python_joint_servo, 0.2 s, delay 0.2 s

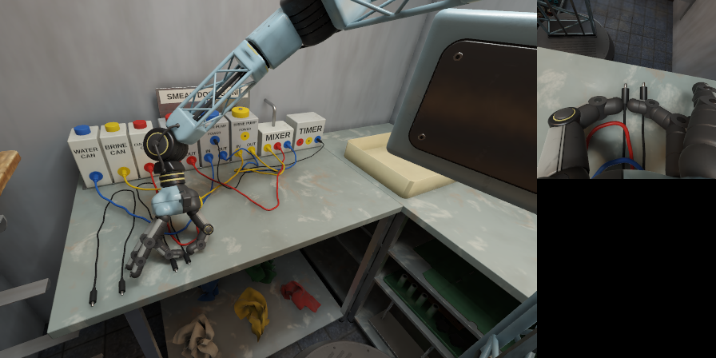R joints 18 99 49 82 131 -57 140, 539 246 808, -56 22 -80, 20 97 12, 6, tips 0 -18 157, 30 111 168, 0 11 160, -30 118 162. Torso joints 803. Camera 119 391 1332, 59 -58 -56, -67 -74 7
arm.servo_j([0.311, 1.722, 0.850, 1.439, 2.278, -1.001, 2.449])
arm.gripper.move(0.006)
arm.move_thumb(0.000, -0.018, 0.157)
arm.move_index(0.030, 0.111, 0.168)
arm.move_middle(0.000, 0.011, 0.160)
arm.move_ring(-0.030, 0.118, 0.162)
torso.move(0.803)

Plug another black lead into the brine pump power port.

arm.servo_j([0.300, 1.707, 0.857, 1.464, 2.269, -1.041, 2.401])
arm.gripper.move(0.000)
arm.move_thumb(0.000, 0.005, 0.143)
arm.move_index(0.030, 0.104, 0.172)
arm.move_middle(0.000, -0.021, 0.134)
arm.move_ring(-0.030, 0.108, 0.169)
